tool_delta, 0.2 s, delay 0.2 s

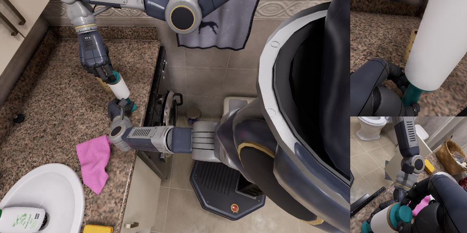R -257 480 413, 0 100 0, 19 0 -98, 26, tips 15 26 125, 24 68 126, 7 67 126, -10 40 66, -21 39 60. L -258 669 412, 28 62 74, 93 0 -36, 19, tips 15 -29 124, 23 -62 125, 7 -64 125, -10 -43 56, -22 -42 51. Base. Camera 1595, -8 89 45, 100 9 0

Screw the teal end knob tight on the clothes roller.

R499499503500500500482t502519494i498493497m499492496r500500497l501500497 L498502503500500500485t501473490i498516494m499512496r500500500l500500500 B500500500
